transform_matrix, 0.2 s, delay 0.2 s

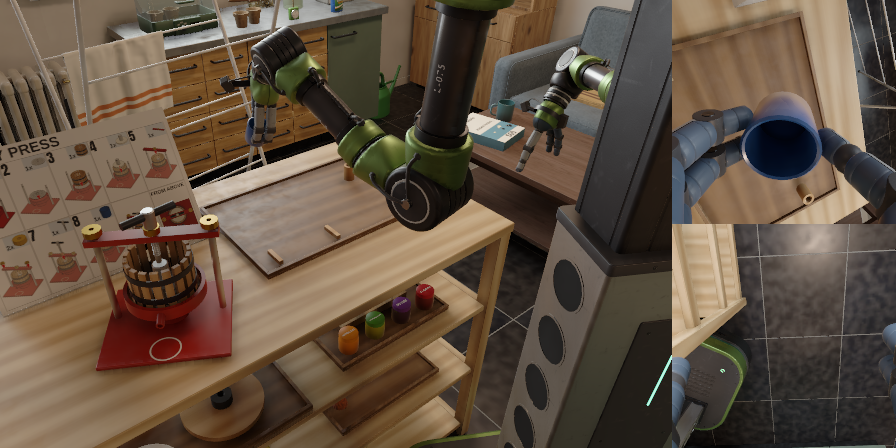R 594 -224 65, 5 2 -100, 52 -85 0, 126, tips 0 -75 146, 12 74 147, -12 74 147. L 481 479 249, 30 18 -94, 94 11 32, 40, tips 0 29 145, 12 -29 147, -12 -29 147. Base. Camera -570 470 718, 82 -12 -56, -15 -99 0
right matrix: 0.853 0.519 0.048 0.594 0.519 -0.855 0.024 -0.224 0.054 0.005 -0.999 0.065; gripper: 0.126; thumb: 0.000 -0.075 0.146; index: 0.012 0.074 0.147; middle: -0.012 0.074 0.147
left matrix: -0.157 0.940 0.303 0.481 0.978 0.105 0.179 0.479 0.137 0.324 -0.936 0.249; gripper: 0.040; thumb: 0.000 0.029 0.145; index: 0.012 -0.029 0.147; middle: -0.012 -0.029 0.147
base: 0.000 0.000 0.000

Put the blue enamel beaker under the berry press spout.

right matrix: 0.853 0.519 0.050 0.594 0.519 -0.855 0.024 -0.224 0.055 0.006 -0.998 0.065
left matrix: -0.473 0.846 0.246 0.353 0.868 0.401 0.292 0.542 0.148 0.351 -0.924 0.290; gripper: 0.025; thumb: 0.000 0.019 0.143; index: 0.012 -0.021 0.145; middle: -0.012 -0.019 0.145
